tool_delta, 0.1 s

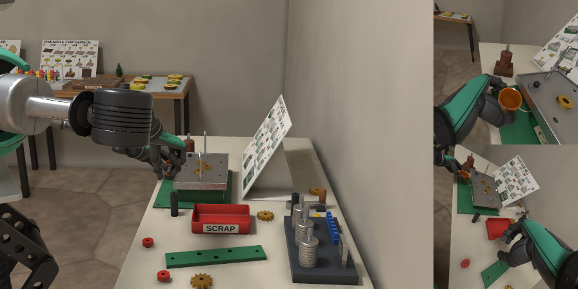R -131 478 1162, 0 100 1, 67 0 74, 22, tips 15 28 125, 23 65 125, 6 65 125, -10 40 66, -21 39 59. L -165 649 1628, 72 70 -5, -6 -1 -100, 47, tips 15 -14 125, 24 -77 125, 6 -76 125, -10 -42 56, -22 -42 51. Base. Camera 692, 0 33 95, 100 0 0

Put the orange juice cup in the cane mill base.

R500500500500500500499t500499499m500499500r500500500l500500500 L496498501501499501486t501482497i499509499m500509498r500501501l500500500 B500500500
